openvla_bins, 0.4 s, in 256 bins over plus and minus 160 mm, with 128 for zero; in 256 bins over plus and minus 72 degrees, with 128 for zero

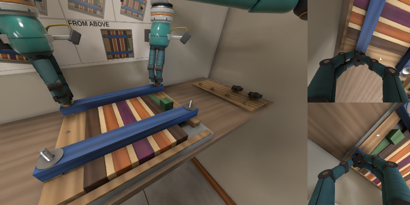R 14 -91 356, -4 84 54, -26 51 -82, 22, tips 0 -20 145, 12 18 146, -12 18 146. L -223 -19 249, 1 83 56, 68 40 -61, 22, tips 0 21 145, 12 -18 146, -12 -18 146. Base. Head -22 33. Camera 210, 0 -84 -55

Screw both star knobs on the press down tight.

128 128 128 125 196 171 13 128 128 128 128 127 128 128 127 128 128 128 128 128 188 168 14 128 129 128 128 128 128 128 127 128 128 128 128 128 128
